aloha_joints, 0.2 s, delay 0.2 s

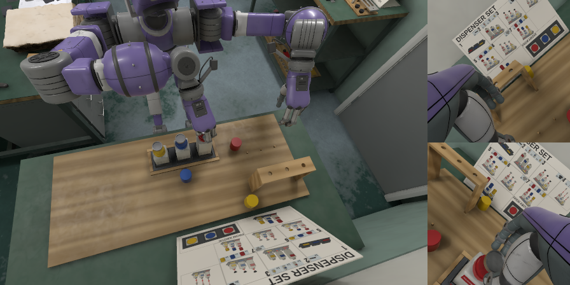R joints 145 15 -90 107 81 -83 84, 467 78 194, -9 2 -100, 98 18 -9, 35, tips 16 20 124, 24 71 125, 6 70 125, -10 43 56. L joints 132 77 -69 112 88 -84 25, 487 322 239, 0 0 -100, -98 17 0, 50, tips 15 -14 124, 24 -79 125, 6 -79 126, -10 -41 66. Torso joints 345. Base. Camera 767 -14 766, -39 17 -90, 26 96 7
[2.300, 1.349, -1.197, 1.957, 1.532, -1.468, 0.444, 0.52, 0.015, -0.014, 0.124, 0.024, -0.079, 0.125, 0.006, -0.079, 0.126, -0.010, -0.041, 0.066, 2.527, 0.269, -1.568, 1.865, 1.416, -1.454, 1.467, 0.37, 0.016, 0.020, 0.124, 0.024, 0.071, 0.125, 0.006, 0.070, 0.125, -0.010, 0.043, 0.056, 0.345, 0.000, 0.000, 0.000]

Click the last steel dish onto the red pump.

[2.300, 1.351, -1.196, 1.958, 1.532, -1.468, 0.444, 0.52, 0.015, -0.014, 0.124, 0.024, -0.080, 0.125, 0.006, -0.079, 0.126, -0.010, -0.041, 0.067, 2.567, 0.266, -1.581, 1.895, 1.396, -1.455, 1.497, 0.38, 0.015, 0.021, 0.124, 0.024, 0.071, 0.125, 0.007, 0.072, 0.125, -0.010, 0.041, 0.065, 0.345, 0.000, 0.000, 0.000]
